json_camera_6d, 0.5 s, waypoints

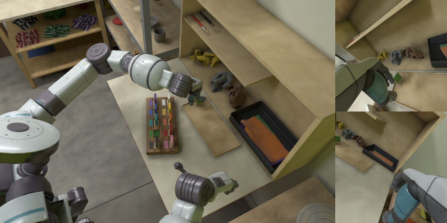R 171 299 952, 1 60 80, 90 -34 25, 74, tips 21 10 153, 30 105 154, 5 106 155. L 126 -60 1266, 1 56 83, -43 75 -50, 23, tips 22 -36 153, 30 -80 155, 6 -80 154. Base. Camera 1088, 0 -61 -80
{"right": {"position": [0.171, 0.299, 0.952], "rotation": [-0.426, -0.719, 0.549, 0.905, -0.343, 0.254], "gripper": 0.074, "thumb": [0.021, 0.010, 0.153], "index": [0.030, 0.105, 0.154], "middle": [0.005, 0.106, 0.155]}, "left": {"position": [0.126, -0.060, 1.266], "rotation": [0.905, 0.345, -0.249, -0.425, 0.754, -0.501], "gripper": 0.023, "thumb": [0.022, -0.036, 0.153], "index": [0.030, -0.080, 0.155], "middle": [0.006, -0.080, 0.154]}, "base": [0.000, 0.000, 0.000]}

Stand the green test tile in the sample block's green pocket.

{"right": {"position": [0.171, 0.300, 0.952], "rotation": [-0.426, -0.720, 0.548, 0.904, -0.343, 0.254], "gripper": 0.074, "thumb": [0.021, 0.010, 0.153], "index": [0.030, 0.105, 0.154], "middle": [0.005, 0.106, 0.155]}, "left": {"position": [0.166, -0.095, 1.303], "rotation": [0.995, -0.083, 0.053, 0.099, 0.823, -0.559], "gripper": 0.024, "thumb": [0.022, -0.035, 0.153], "index": [0.030, -0.080, 0.155], "middle": [0.006, -0.080, 0.154]}, "base": [0.000, 0.000, 0.000]}
